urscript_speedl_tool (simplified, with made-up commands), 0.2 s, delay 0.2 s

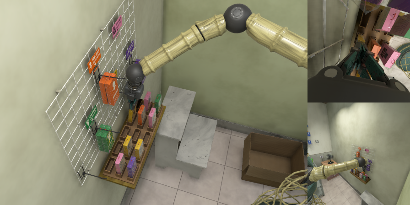R -106 1147 908, -11 99 4, 94 11 -31, 1. Base. Camera 1301, 0 78 63, 100 0 0

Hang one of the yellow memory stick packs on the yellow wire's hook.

speedl(in_tool([-0.001, -0.004, -0.064, 0.00, 0.00, 0.00]), a=5)
rq_move(255)
set_base([0.000, 0.000, 0.00])
